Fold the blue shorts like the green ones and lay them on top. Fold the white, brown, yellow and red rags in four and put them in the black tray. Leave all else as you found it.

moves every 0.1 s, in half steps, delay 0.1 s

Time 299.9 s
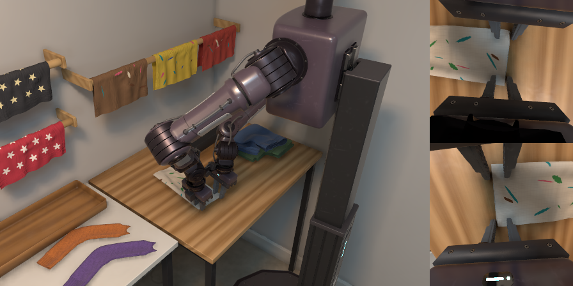C532 R510750551489599506431489571024e569653600 L492749534509596525569512429024e473632461

R501502504500500500489 L499504502500500500489
L500502502
R499502504500500502482 L499500504500500502477
R497502505 L499500504
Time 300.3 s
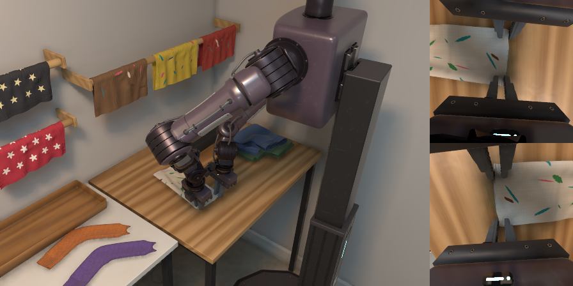C532 R509750552489599506431489571008e569653600 L491750535509596525569512429008e474632462

R500504506 L500504502
hold
R505504505 L502504500
L502502500
hold
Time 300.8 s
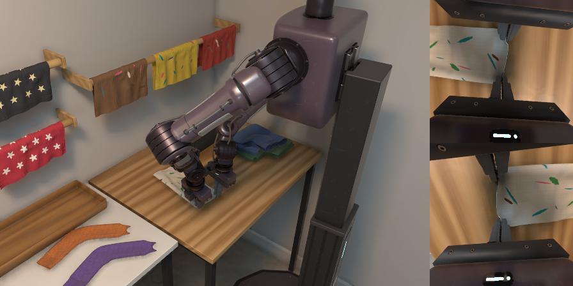C532 R508750552489599505431488571002e568653600 L491749535509596526569513429002e473632462

R505504505
L502502500
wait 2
R502498508502500500500 L499496502
R499490511 L495488505500500502500
R493480512504500501500 L491480506503498503500
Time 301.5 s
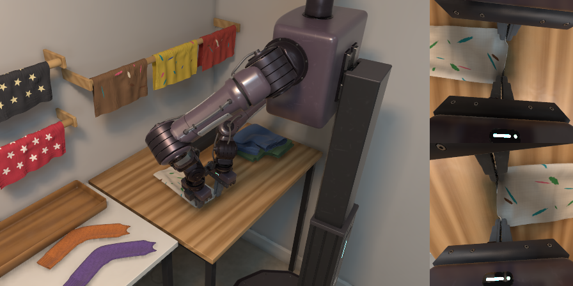C532 R508750552489599506431488571002e569653600 L491749535509596525569512429002e473632462

R491472513505498503500 L490472509503498503500
R492472510505498503500 L492472508503498503500
R492476510505498503500 L494476508503498503500
R494482508 L495482505
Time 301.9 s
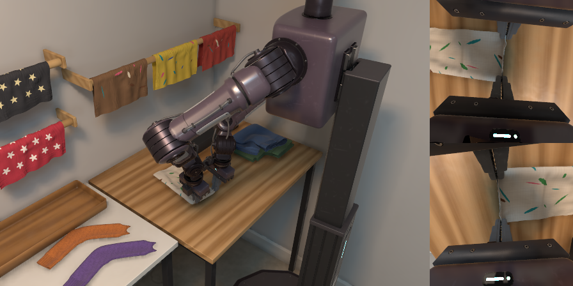C532 R506745555487599508430485570002e569652602 L489744537507596528570515430002e472630460

R496486507502500501500 L497488505500500502500
L499494502
hold
L502498500
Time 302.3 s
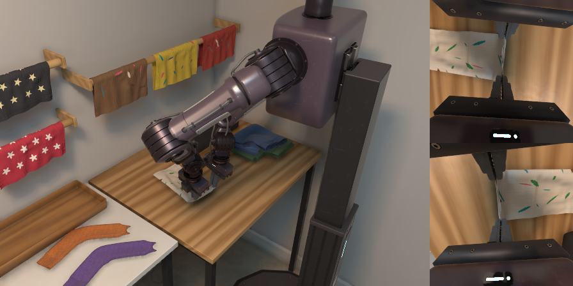C532 R505742556486599510430483569002e568651603 L487742538505596528570517430002e472629459

hold
hold
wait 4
R498488509503498503500 L497486505503498503500
R489472515506496507500 L491472513506496507500
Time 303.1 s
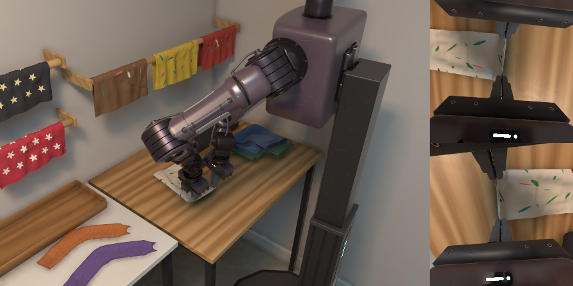C532 R505742556486598510430483569002e568652603 L487741538505596529570517431002e472629459

R481458521506494509500 L482458521509494510500
R476448529509492512500 L477450524509492512500
R473444533512492514500 L478446526511492512500
R473444533511492512500 L478444528511492512500e492480492
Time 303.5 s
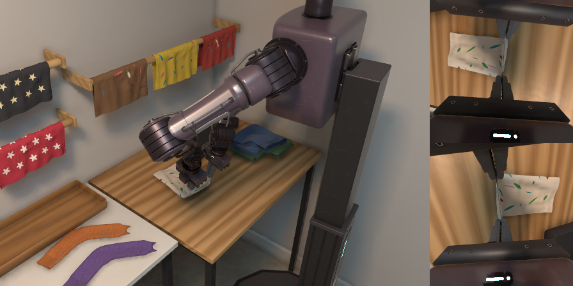C532 R499732561477596515428473564002e568649607 L483732543497594535572527436002e471626456

R474446535511492512500e490476525 L479444530512492514500e491482496
R474446535512492514500e493472529 L479446530510492514500
R474446535510492514500e497474528 L479446532510492514500
R476446535509492512500e498474527 L482446533509492512500
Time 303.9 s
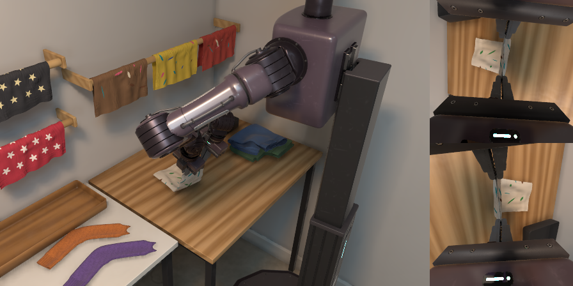C532 R493720569467592521428461557002e568644613 L478720550485589542572539443002e470622454

R479446538509492512500e499472529 L483448533509492512500
R479446538507492513500e501470531 L482446535507492513500
R479448540507492511500e504468532 L484446537507492513500
R480448544509494510500 L485446539507492513500
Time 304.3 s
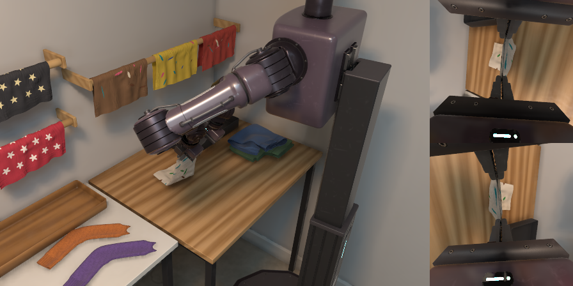C532 R487708577457587524428451550002e568638620 L473708557475585547571549450002e468620455

R480448544509494512500 L485448541507492513500
R480448544507492513500 L487450540507492513500
R482450546507492513500 L487450540509492512500
R482450546507492513500 L487450540509492510500
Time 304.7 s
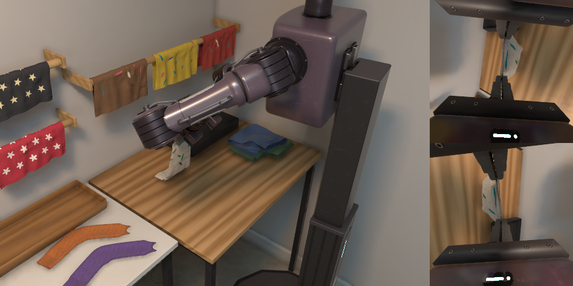C532 R482697587449582527431442543002e570630627 L470697566464579550569558457002e467620459

R482452546506492509500 L488452542506492509500
R483452548504492507500 L488454542504490507500
R483452549504492507500 L488454544502490508500
R484454551503492505500 L491454546502492508500
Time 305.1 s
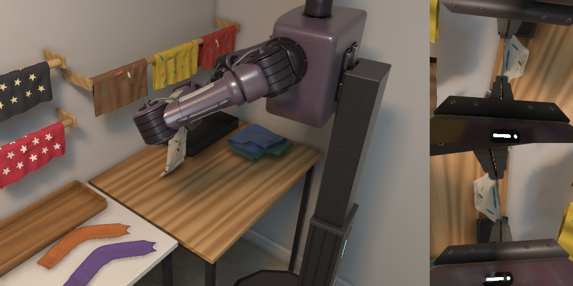C532 R478686598442577526432436536002e575622634 L467686576456574551568564465002e466621466

R486456551503492505500e520462522 L493454547501492506500e500506558
R488456550503492505500 L493456547503492505500e504506559
R489460546503492505500 L495460545503492505500e507510554
R489466540503494505500 L497468538501492506500e506508550
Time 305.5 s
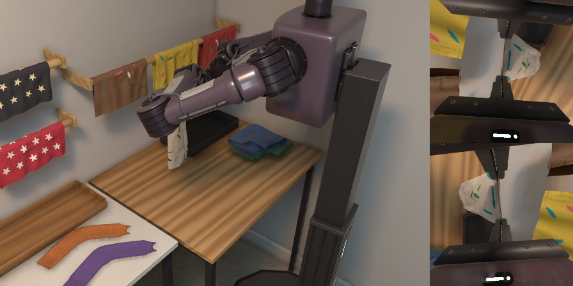C532 R475677610437574524433433530002e580614639 L464677587450571549567568470002e467623478

R493474531503496503500 L498474527501494504500e506504540
R497482521501498504500 L498482517e504502524
R500490508500498502500 L500490506
hold
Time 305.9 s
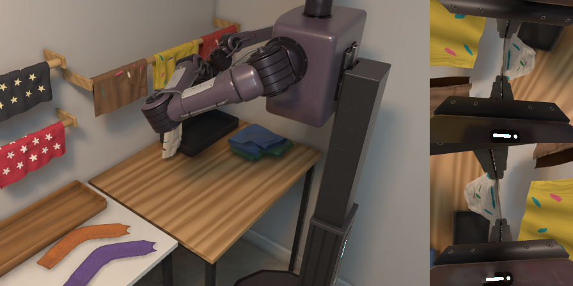C532 R473672616434572523434430528002e585610641 L464672593447570548567569472002e468624486

hold
hold
hold
hold
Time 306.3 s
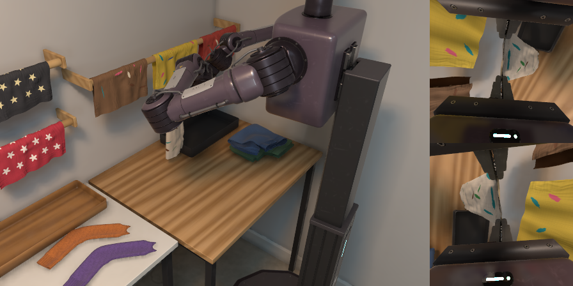C532 R473672616434572523434430527002e585610641 L464672593447570548567569472002e469625487

R500500498
R499498496 L499498496
hold
R501498496 L501498496
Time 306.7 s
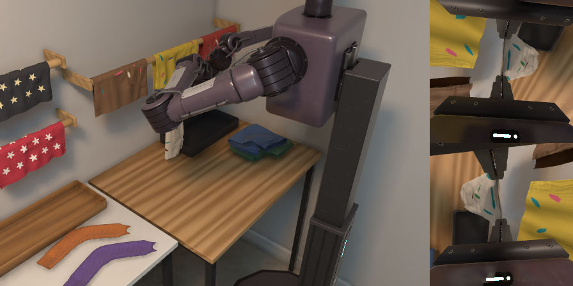C532 R473672616434572523433430527002e585610641 L464672593447570548567569472002e469624487

hold
hold
hold
hold
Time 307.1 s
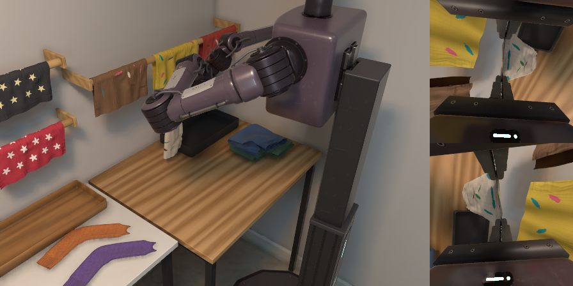C532 R473672616434572523434430527002e584610641 L464672593447570548567569472002e469624486

hold
hold
hold
hold
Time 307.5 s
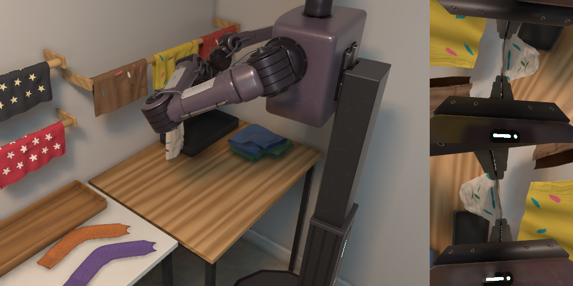C532 R473672616434572523433430527002e584610641 L464672593447570548567569472002e469624486

hold
hold
hold
hold
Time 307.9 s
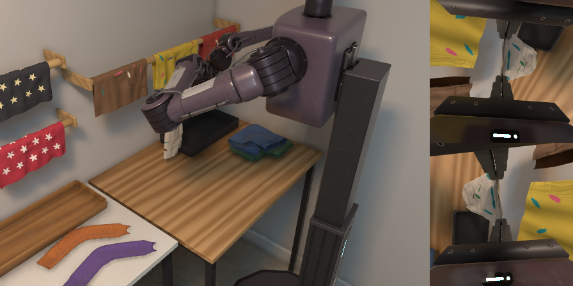C532 R473672616434572523433430527002e584610641 L464672593447570548567569472002e469624486

hold
hold
hold
hold
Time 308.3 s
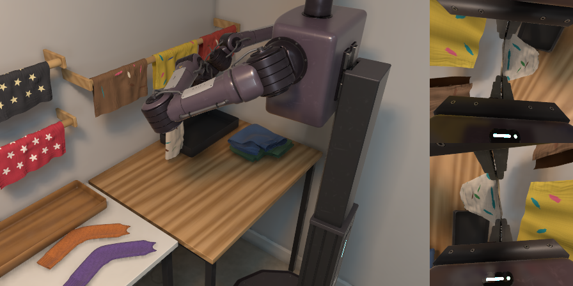C532 R473672616434572523433430527002e584610641 L464672593447570548567569472002e469624486

Re502524493
Re511548485
R501498498e514560480
Re513560476
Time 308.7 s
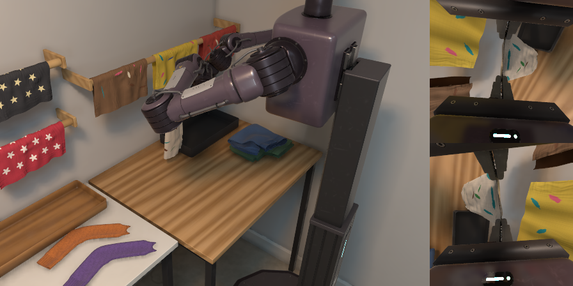C532 R473672616434572523433431527002e586615639 L464672593447570548567569472002e469625486

Re512560472
Re513560468
Re511562462
Re508562459
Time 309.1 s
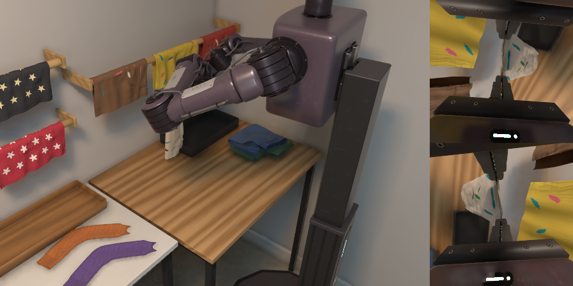C532 R473672616434572523433431527002e590628633 L464672593447570548567569472002e469624486

Re507560455
Re506558449
Re503558446
Re502556442
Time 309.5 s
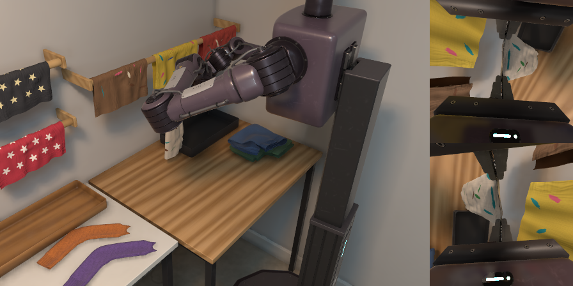C532 R473672616434572523433431527002e592642623 L464672593447570548567569472002e469624486

Re499550436
Re498546435
Re496540435
R501498498e496532441
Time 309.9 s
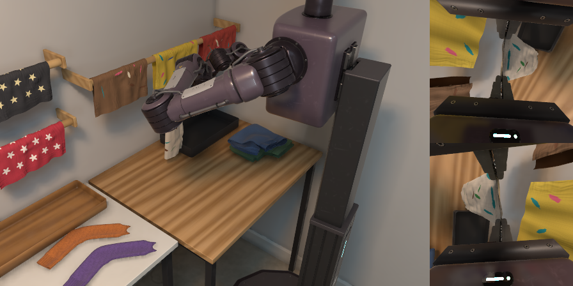C532 R473672616434572522433431527002e593654609 L464672593447570548567569472002e469624486

Re496516468
hold
R502498500
hold
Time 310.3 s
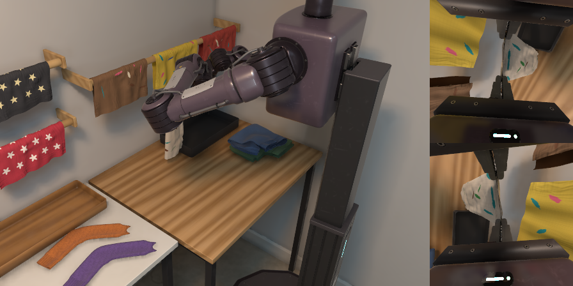C532 R473672616434572523433430527002e593658601 L464672593447570548567569472002e469624486

hold
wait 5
B500500499
B502501489
B506502472
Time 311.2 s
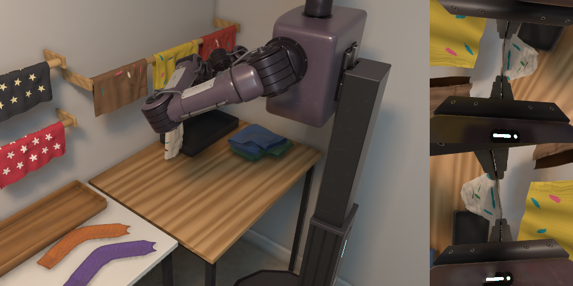C532 R473672616434572523433430527002e593658601 L464672593447570548567569472002e469624487

B509503456
B511504444
B512504439
B512504440
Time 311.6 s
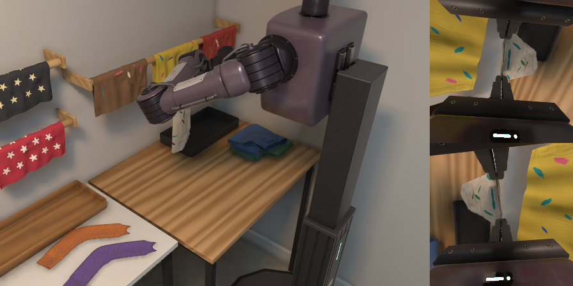C532 R483672629438572531437430535002e600658600 L471672608453570554563569465002e463624501

B510503447
L504496494501500502500 B508502459
B504501476
hold
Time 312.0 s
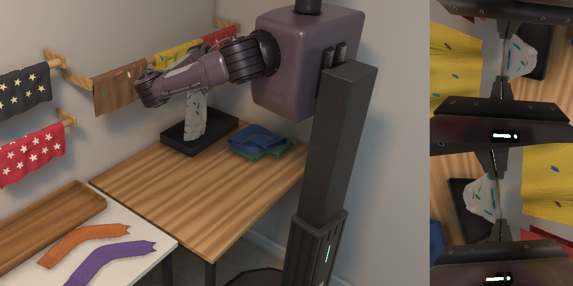C532 R499672645443572540444430545002e610658596 L483672626463570561556570455002e458624522

hold
hold
hold
hold
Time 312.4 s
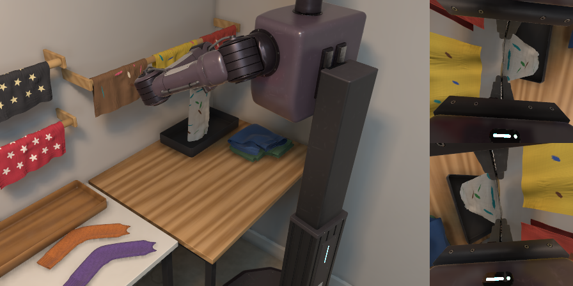C532 R500672646444572541444430545002e611658596 L485672627463569562555570454002e458624524

hold
hold
hold
hold
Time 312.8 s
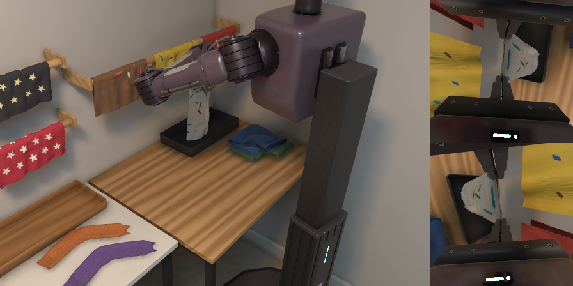C532 R500672646444572541444430546002e610658596 L484672627463570562555570454002e458624524

hold
hold
hold
hold
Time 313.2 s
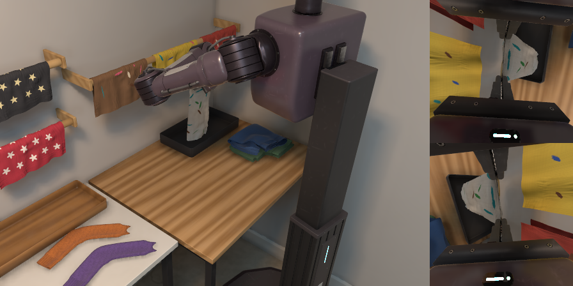C532 R500672646444572541444430546002e610658596 L485672627463570562555570454002e458624524

hold
hold
hold
hold
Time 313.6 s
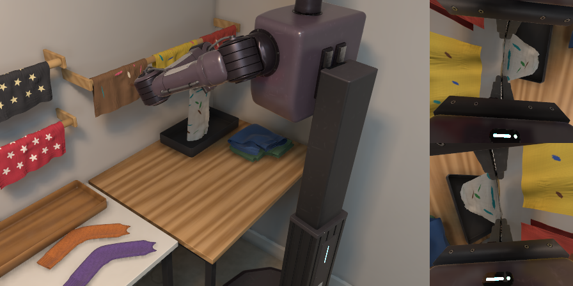C532 R500672646444572541444430546002e610658596 L485672627463570562555570454002e458624524

hold
hold
hold
hold
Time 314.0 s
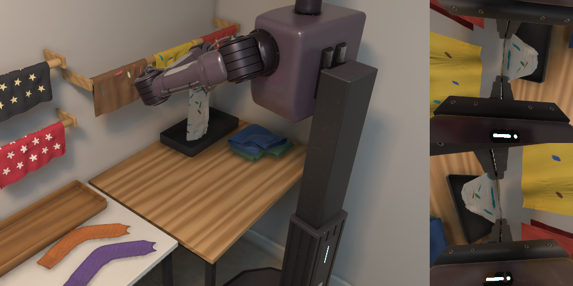C532 R500672646444572541444430546002e610658596 L485672627463570562555570454002e458624524

hold
hold
hold
R504510495 L506510494
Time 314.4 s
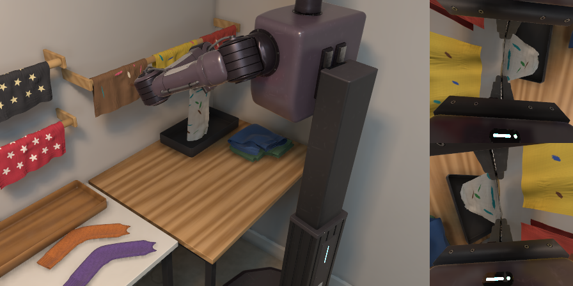C532 R500672646444572541444430546002e610658596 L485672627463570562555570454002e458624524

R509526492 L509526492
R510538494 L509540492500498500500
R504544500500498500500 L505546497
R491548508 L492546507
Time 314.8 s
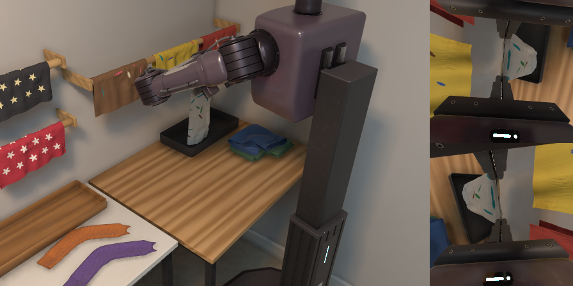C532 R501679645444572541444431546002e615657597 L486679626463570561556570455002e458624523

R475544517 L475542517
R468542524 L468542524
R464540526 L464540526499500498500
R466538525499500498500 L465536523
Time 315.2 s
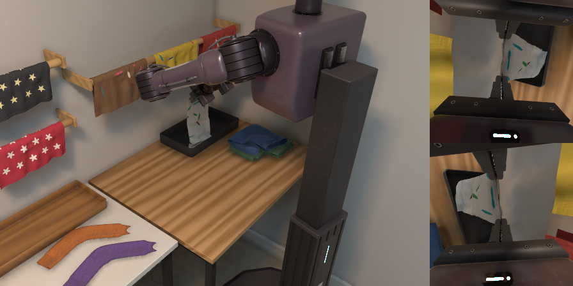C532 R496689650444572540444431545002e613655601 L481689631463570561556569455002e457622525

R468534524498500497500 L469536521498500497500
R468534524498500497500 L470536523498500497500e511498522
R468534524498502497500 L468536524498500497500
R468536524498500497500 L466536525497500495500
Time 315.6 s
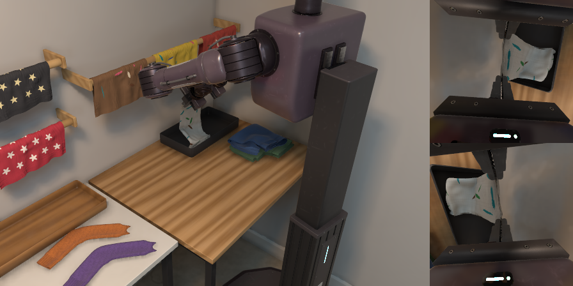C532 R488698656446574539442433547002e604654604 L473698637464572560557567454002e459622529

R468536524498500497500 L467536522497500495500
R468536524498500497500 L467536522496500498500
R468536524498500497500 L470538523496500498500
R470536523496500498500 L470538523498500497500
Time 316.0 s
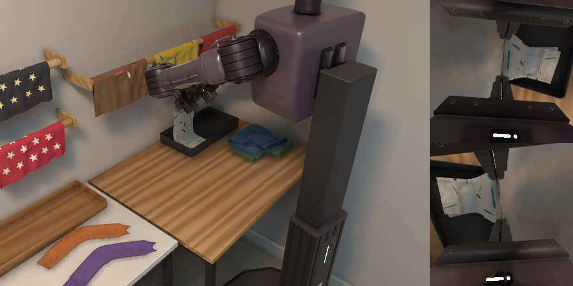C532 R480706662448577538440436548002e593652606 L465706643466574558560564452002e463624533

R471534522498500497500 L469536521498500497500
R472532519498500497500 L472532519498500497500
R475528517498502497500 L475526517498500497500
R484520512498502497500 L483520510
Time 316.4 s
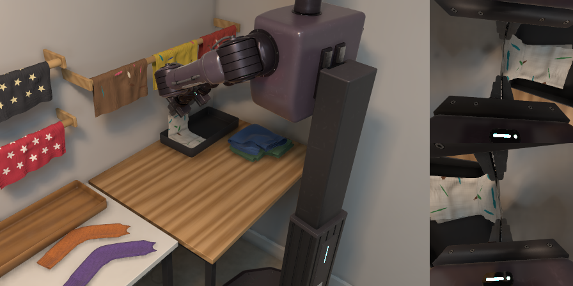C532 R474715668450579536438439549002e580647608 L458715649469577556561561451002e470626539

R491510508 L490512506499500498500
R498504501 L496504500
hold
hold
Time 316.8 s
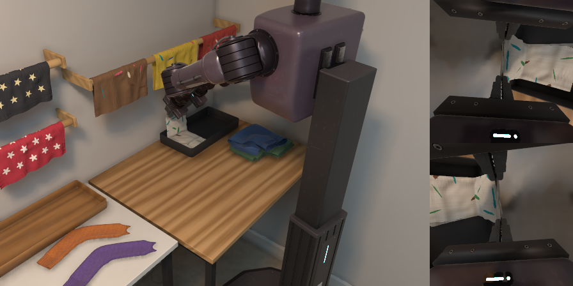C532 R471718670451580535438440550002e573643608 L456718651470577556562560450002e475627543

hold
hold
hold
R503494498 L502496496
hold
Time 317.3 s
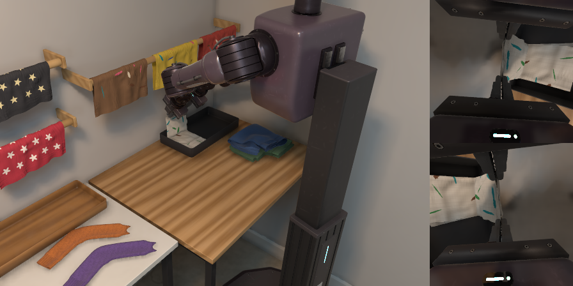C532 R471718670451580535438440550002e573643608 L456718651470577556562560450002e475627543

hold
hold
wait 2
R511502491499500498500 L508500490497500499500
R518506484495500496500 L517506482495500496500
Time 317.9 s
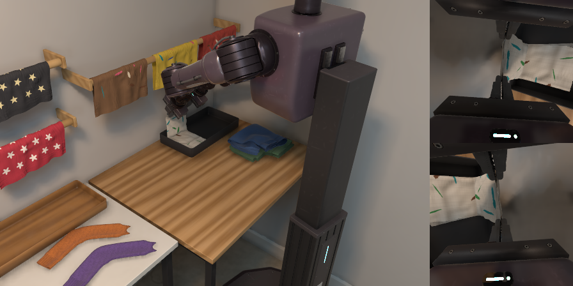C532 R471717670451580535438440550002e573643608 L456717651470577556562560450002e475627543

R528516476494500494500 L525514476494500494500
R532520471494498494500 L532522471494500494500
R533528470495500491500 L532528469493500492500
R531530474495500491500 L529530471495500491500
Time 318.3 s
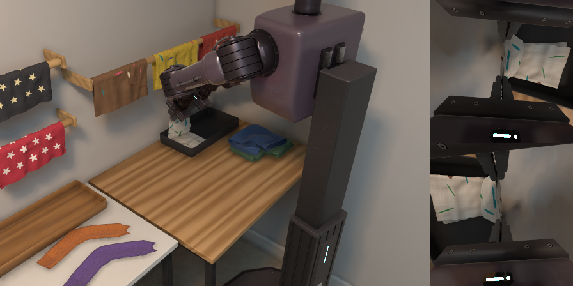C532 R476721665454583532435444552002e578646607 L461721646473581553564556448002e474629541

R528534473493500492500 L526532473495500491500e515508505
R527534475493500492500 L528536473493500492500
R528534473495500491500 L528534473493500492500
R531534474495500491500 L530534472493500492500
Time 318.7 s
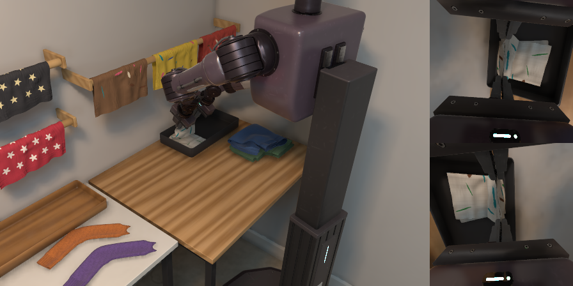C532 R482729660459587528432451554002e580648605 L467729641478584549568549445002e475631540

R529532475493500492500 L528532473493500492500
R528534473493500492500 L528532473496500493500
R528532473493500492500 L527532472495500491500
R528530473495500491500 L527532472493500492500
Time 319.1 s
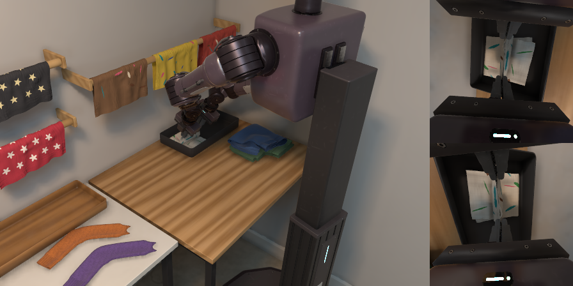C532 R489737654464590524429457557002e581650604 L473737636483588545570543443002e478635539

R528528476495500491500 L525528476493500492500
R524524478494500494500 L524524478494500494500
R518516484495500496500 L518516484497500495500
R513510487497500495500 L512510486498500497500
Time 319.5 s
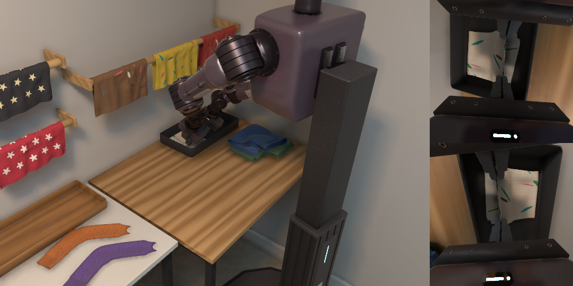C532 R494744649469593519427464558002e582651602 L479744631488591540573536441002e481637539

R506504491 L505504490
L501498495499500498500
hold
hold
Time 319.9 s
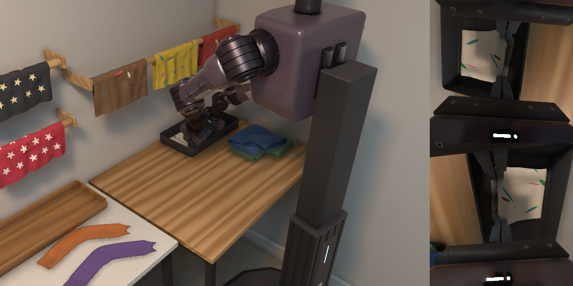C532 R496745648471594518426466559002e582651602 L480745629489591539573534441002e482638539

R503498498501500502513 L501498497501500502513
hold
hold
R501496497
